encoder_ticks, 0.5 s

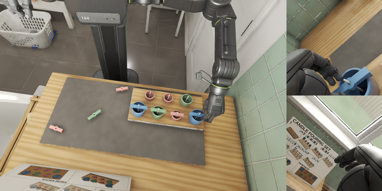R joints 162 5 -126 72 123 -81 62, 492 -25 508, 10 -6 -99, 97 -23 11, 81, tips 13 -10 103, 18 89 104, 3 90 105, -11 90 102, -24 88 86. L joints 108 72 -118 84 94 -43 3, 571 452 103, 0 0 -100, -99 13 0, 19, tips 12 -24 105, 20 -55 105, 5 -56 105, -9 -35 49, -18 -35 44. Torso joints 705. Base. Camera 822 157 713, -48 7 -87, 3 100 6
3887,2105,620,2864,3446,1125,2749,81,13,-10,103,18,89,104,3,90,105,-11,90,102,-24,88,86,3275,2872,710,3003,3123,1560,2083,19,12,-24,105,20,-55,105,5,-56,105,-9,-35,49,-18,-35,44,705,0,0,2048

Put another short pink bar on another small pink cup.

3886,2104,620,2858,3447,1123,2746,81,13,-10,103,18,89,104,3,89,105,-11,90,102,-24,88,86,3342,2804,692,3138,3008,1514,2316,22,12,-22,105,20,-56,105,5,-57,105,-9,-33,54,-17,-33,47,704,0,0,2048
